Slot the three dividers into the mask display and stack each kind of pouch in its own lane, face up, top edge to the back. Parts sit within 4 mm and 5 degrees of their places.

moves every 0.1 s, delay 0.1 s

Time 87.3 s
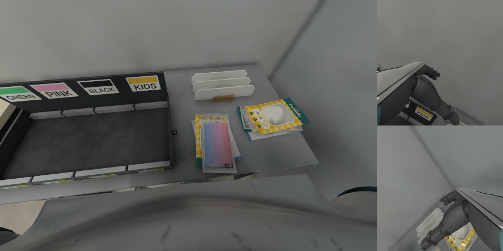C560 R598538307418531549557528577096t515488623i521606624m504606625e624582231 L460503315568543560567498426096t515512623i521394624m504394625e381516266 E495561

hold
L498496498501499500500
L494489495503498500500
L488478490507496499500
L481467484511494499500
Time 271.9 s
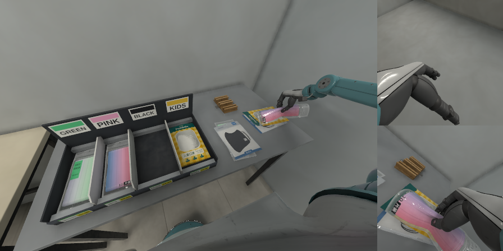C548 R624615384500600500483500599010t515531625i521555626m504557625e622546292 L418456241518475595596524489096t515512623i521394624m504394625e376513209 E480548

hold
hold
hold
hold
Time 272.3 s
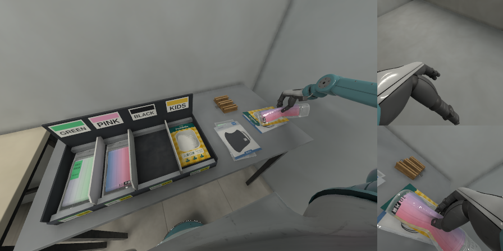C548 R624615384500600500483500599010t515531625i521555626m504556625e622546292 L418456241518475595596524489096t515512623i521394624m504394625e376513209 E480548

hold
hold
hold
hold
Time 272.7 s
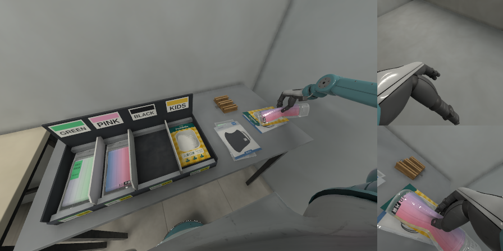C548 R624615384500600500483500599010t515531625i521555626m504556625e622546292 L418456241518475595596524489096t515512623i521394624m504394625e376513209 E480548

hold
hold
hold
hold
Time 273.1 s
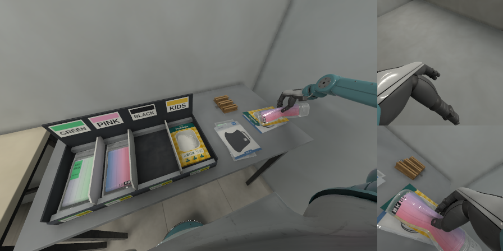C548 R624615384500600500483500599010t515531625i521555626m504556625e622546292 L418456241518475595596524489096t515512623i521394624m504394625e376513209 E480548

hold
hold
hold
hold
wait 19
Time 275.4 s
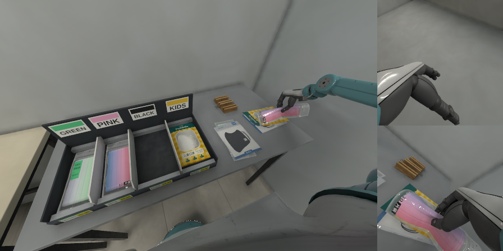C548 R624615384500600500483500599010t515531625i521555626m504556625e622546292 L418456241518475595596524489096t515512623i521394624m504394625e376513209 E480548

hold
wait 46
R492498498500498500500
R482496495500496500500
R469493490500493500500
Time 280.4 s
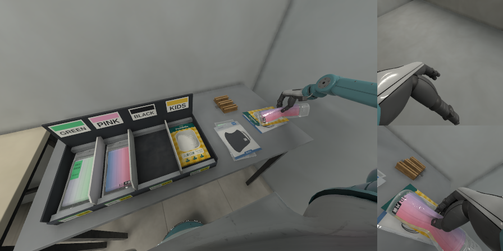C548 R622615383500600500482500598010t515531625i521555626m504556625e623546292 L418456241518475595596524489096t515512623i521394624m504394625e376513209 E480548

R457491485500489500500
R448489482500487500500
R444488481500486500500
R443488480499486500500
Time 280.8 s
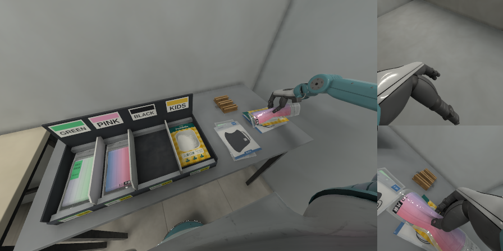C548 R605611378500600500468500595010t515531625i521555626m504556625e626546287 L418456241518475595596524489096t515512623i521394624m504394625e376513209 E480548

R443488480499486501500
R443488480500486501500
R443488480500486500500
R442489481499485500500
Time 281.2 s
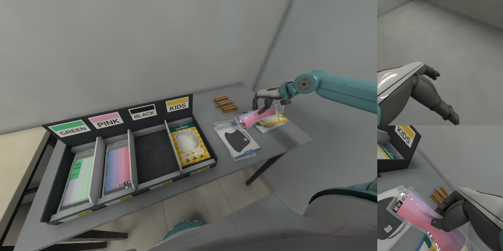C548 R578605368500600501447500585010t515531625i521555626m504556625e626545286 L418456241517475595596524489096t515512623i521394624m504394625e376513209 E480548

R442490481499485501500
R442491481500486501500
R443492480500486500500
R442494480500486500500e484493526
